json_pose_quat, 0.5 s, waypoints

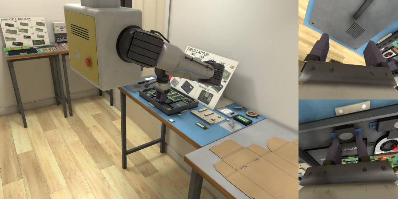R 392 63 43, 0 0 -100, 8 100 0, 33. L 439 392 125, 0 0 -100, 39 -92 0, 79. Base. Camera -433 -840 624, 57 70 -44, 79 -62 3
{"right": {"position": [0.392, 0.063, 0.043], "rotation": [0.002, -0.038, -0.999, -0.001], "gripper": 0.033}, "left": {"position": [0.439, 0.392, 0.125], "rotation": [0.002, 0.980, 0.199, -0.001], "gripper": 0.079}, "base": [0.000, 0.000, 0.000]}

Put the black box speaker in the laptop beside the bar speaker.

{"right": {"position": [0.392, 0.063, 0.035], "rotation": [0.001, -0.038, -0.999, -0.001], "gripper": 0.048}}
